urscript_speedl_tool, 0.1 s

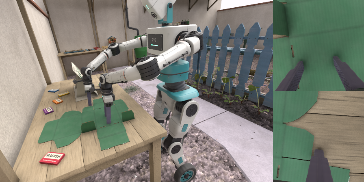R -403 497 942, -10 99 -3, -35 0 94, 0. L -223 494 730, -12 99 -5, -34 0 94, 74. Base. Camera 510, -3 40 91, 100 8 0

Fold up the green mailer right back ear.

speedl(in_tool([0.008, -0.025, 0.001, 0.02, -0.04, 0.05]), a=5) # right
rq_move(255) # right
speedl(in_tool([0.000, 0.000, 0.000, 0.00, 0.00, 0.00]), a=5) # left
rq_move(104) # left
set_base([0.000, 0.000, 0.00])
